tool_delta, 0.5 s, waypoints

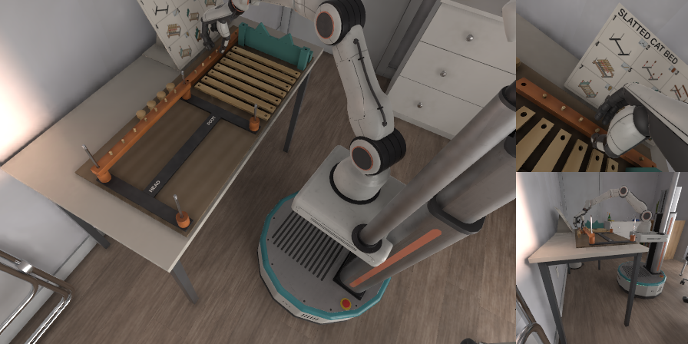R -113 779 1099, -1 100 0, -88 -1 47, 31, tips 21 40 176, 34 92 178, 9 92 178, -14 57 94, -30 56 85. Base. Camera 1617, 7 84 54, 100 -8 0

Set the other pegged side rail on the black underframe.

R499499519500500501500t500500500i500500500m500500500r500500500l501500500
